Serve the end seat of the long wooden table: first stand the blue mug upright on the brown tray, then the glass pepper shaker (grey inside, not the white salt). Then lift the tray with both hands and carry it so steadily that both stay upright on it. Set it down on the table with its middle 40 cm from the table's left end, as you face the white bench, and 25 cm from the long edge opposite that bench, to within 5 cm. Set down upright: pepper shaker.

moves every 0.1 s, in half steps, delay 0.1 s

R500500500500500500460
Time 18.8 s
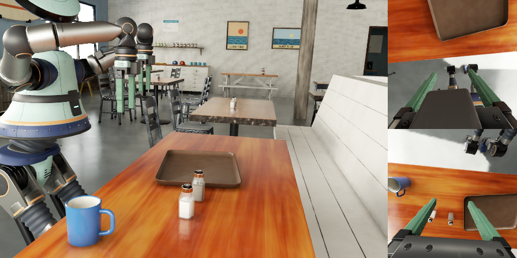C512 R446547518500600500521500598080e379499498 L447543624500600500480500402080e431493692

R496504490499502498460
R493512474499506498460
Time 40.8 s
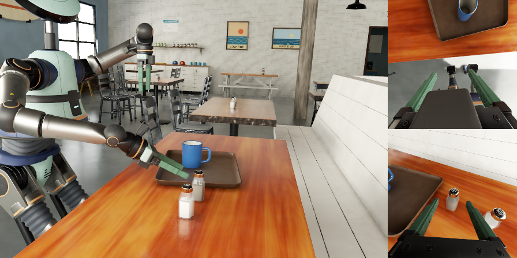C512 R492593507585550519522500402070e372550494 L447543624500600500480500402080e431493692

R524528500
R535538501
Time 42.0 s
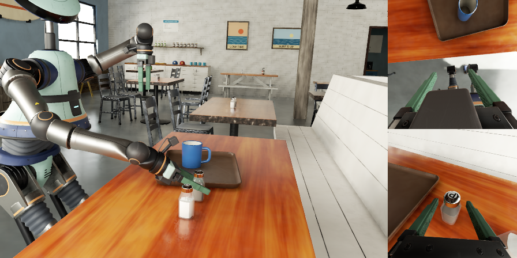C512 R509605509584550519522500402070e389559509 L447543624500600500480500402080e431493692

hold
R500500500500500500494
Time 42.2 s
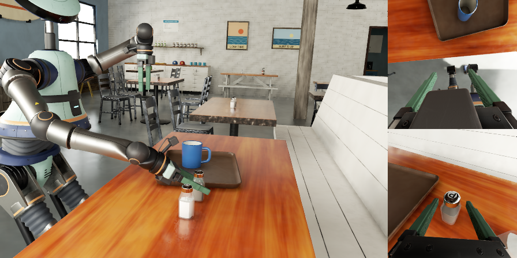C512 R509605509584550519522500402065e389559509 L448543624500600500480500402080e431493692

R500500500500500500494
hold
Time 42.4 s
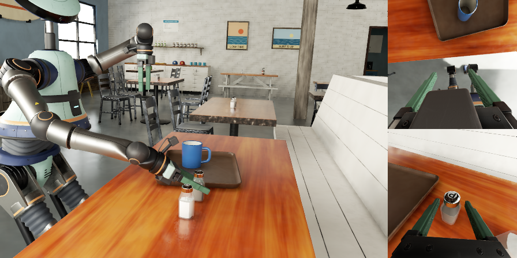C512 R509605509584550519522500402059e389559509 L448543624500600500480500402080e431493692

R500500500500500500494
hold
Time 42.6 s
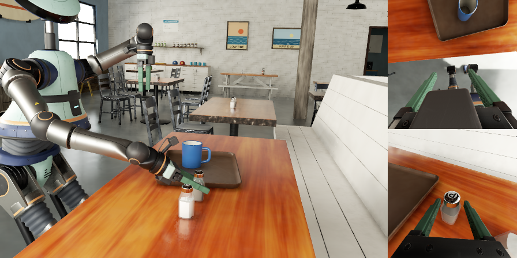C512 R509605509584550519522500402052e389559509 L447543624500600500480500402080e431493692

R500500500500500500494
hold
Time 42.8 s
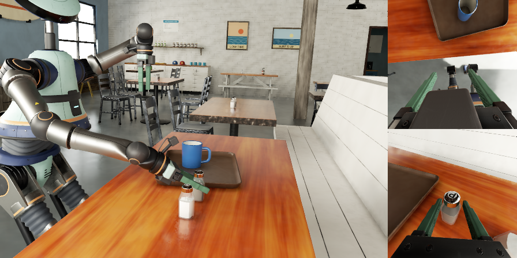C512 R509605509584550519522500402046e389559509 L447543624500600500480500402080e431493692

R500500500500500500494
hold
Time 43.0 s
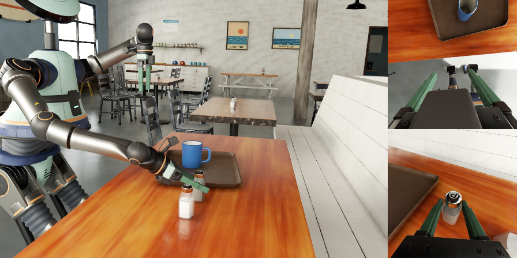C512 R509605509584550519522500402044e389559509 L447543624500600500480500402080e431493692

hold
R500492500
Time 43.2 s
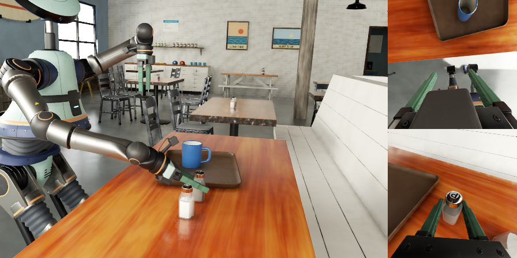C512 R509605509584550519522500402044e389559509 L447543624500600500480500402080e431493692

R500476500500500500494
R501454504
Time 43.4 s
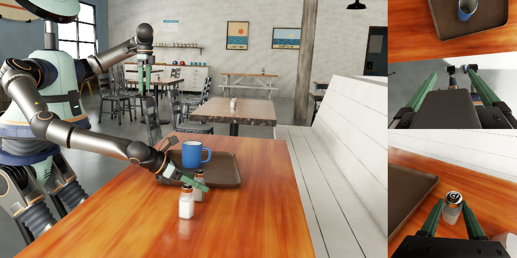C512 R509604509584550519522500402044e389559509 L448543623500600500480500402080e431493692

R499436511
R499438535500494500500
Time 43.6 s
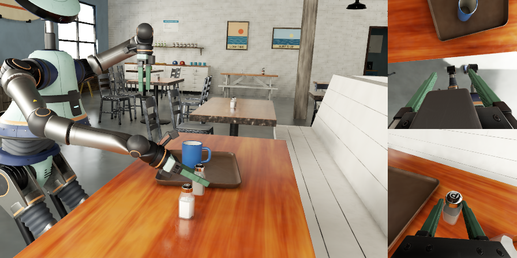C512 R509598509585550519522500402044e389557507 L448543623500600500480500402080e431493692

R501456571500488500500
R503476598500484500500
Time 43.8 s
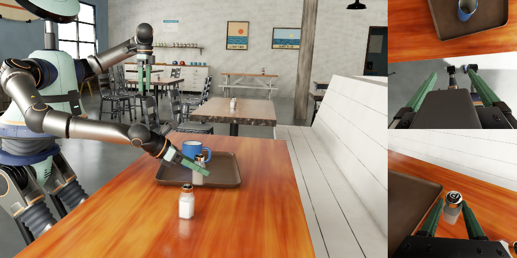C512 R509591517584550522526500403044e388552504 L447543624500600500480500402080e431493692

R502488609500484500500
R501494611500484500500
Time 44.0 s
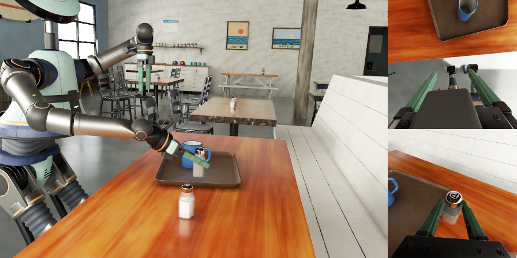C512 R509590526582550526530500405044e389552504 L448543624500600500480500402080e431493692

R501498611500482500500
R500502613500482500500
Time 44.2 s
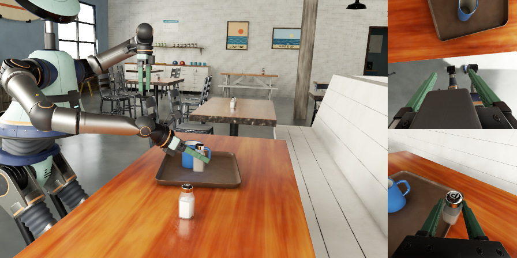C512 R509590538581550531536500407044e391552506 L447543623500600500480500402080e431493692

R502504609500482500500e528502529
R501522589500486500500e526508530
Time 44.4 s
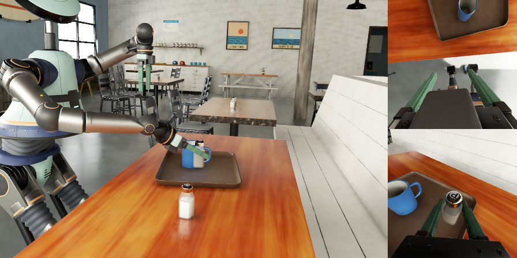C512 R509590550578550537542500409044e393552508 L448543623500600500480500402080e431493692

R500546555
R498560528501498502500
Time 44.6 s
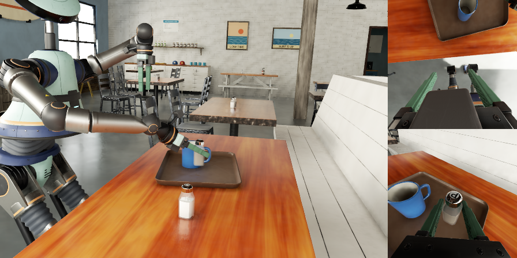C512 R509593559577550540546500411044e396553512 L448543624500600500480500402080e431493692

R499550508
R500530500
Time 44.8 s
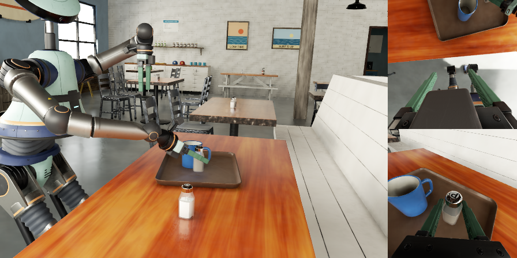C512 R509600561576551541547500412044e397556515 L448543624500600500480500402080e431493692

R500512500
hold
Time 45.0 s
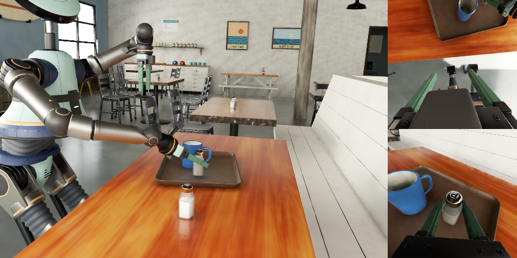C512 R509603561576551540547500412044e397558516 L448543624500600500480500402080e431493692

hold
hold
R502500499
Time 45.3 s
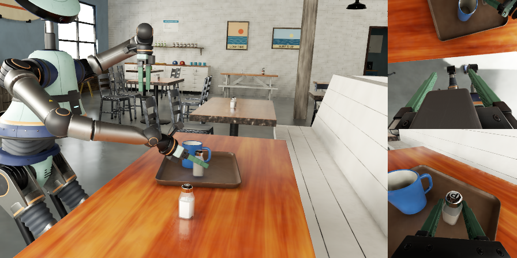C512 R509603561576551540547500412044e397558516 L448543624500600500480500402080e431493692

R502504499
R500510500
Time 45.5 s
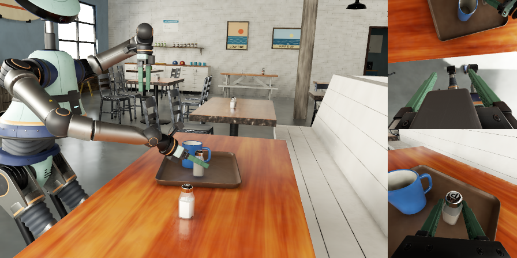C512 R510603561576551540547500412044e397558516 L448543624500600500480500402080e431493692

R500510500
R500510500
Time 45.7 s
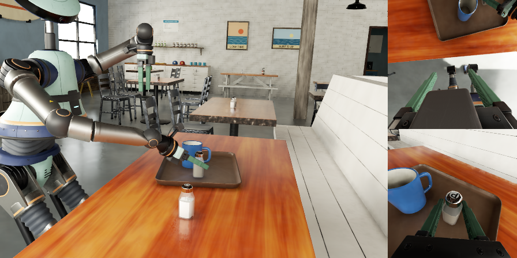C512 R509604561576551541547500412044e397558517 L448543624500600500480500402080e431493692

R499510498
R500500500500500500520
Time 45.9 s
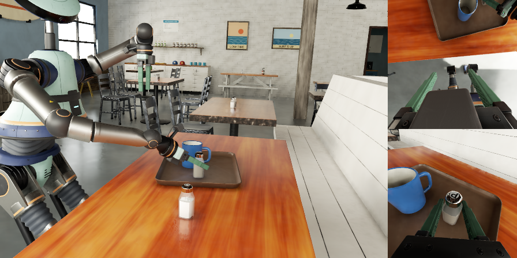C512 R510604561577550541547500412044e397559517 L447543624500600500480500402080e431493692

hold
hold
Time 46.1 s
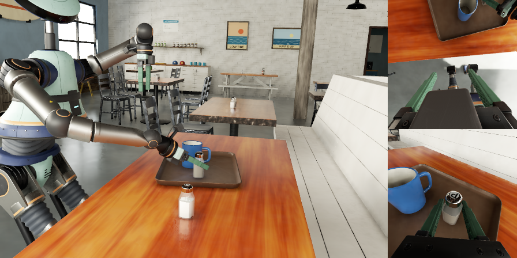C512 R510604561576550540547500412048e397559517 L448543624500600500480500402080e431493692

hold
hold
